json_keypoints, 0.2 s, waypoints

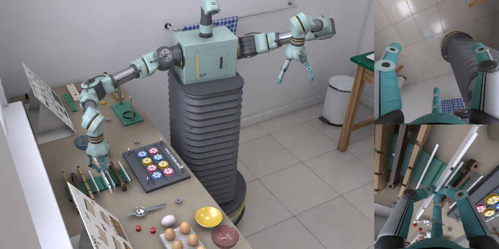R 408 -598 85, 1 0 -100, -16 99 0, 0, tips 0 -10 147, 6 5 146, -5 5 146. L 358 288 354, 0 0 -100, 34 -94 0, 142, tips 0 82 147, 71 -41 147, -71 -41 147. Base. Camera 1765 -642 1200, -79 25 -56, 30 95 -1
{"right": {"points": [407.1, -597.9, 205.4, 409.4, -607.5, 85.4, 406.1, -587.5, 85.4], "thumb": [0.0, -9.6, 146.7], "index": [5.7, 5.0, 145.9], "middle": [-5.2, 5.1, 146.0]}, "left": {"points": [358.8, 287.3, 474.3, 386.0, 211.4, 354.0, 330.9, 363.8, 354.5], "thumb": [0.0, 82.0, 146.6], "index": [71.1, -41.0, 146.5], "middle": [-71.1, -41.0, 146.5]}, "base": [0.0, 0.0, 0.000]}

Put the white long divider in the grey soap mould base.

{"right": {"points": [414.5, -559.5, 231.8, 417.5, -577.8, 111.9, 411.8, -543.1, 111.6], "thumb": [0.0, 10.0, 134.9], "index": [-15.2, -9.8, 129.4], "middle": [14.8, -9.9, 129.0]}, "left": {"points": [359.0, 287.7, 474.1, 386.2, 211.6, 354.0, 331.1, 364.0, 354.3]}, "base": [0.1, 0.1, 0.000]}
